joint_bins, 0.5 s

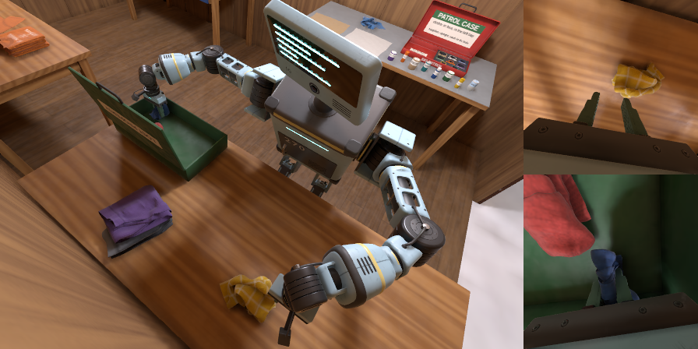R joints 130 109 -113 74 93 -81 -35, 218 -749 40, 1 10 -100, 0 -100 -10, 16. L joints 131 29 -100 68 -78 93 38, 619 221 218, -1 1 -100, 0 -100 -1, 39. Torso joints 408. Base. Camera 785 160 941, -53 -26 -81, -57 81 11

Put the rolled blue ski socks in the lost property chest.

127 129 124 131 129 133 130 19 128 128 128 128 128 128 128 91 128 128 128 128
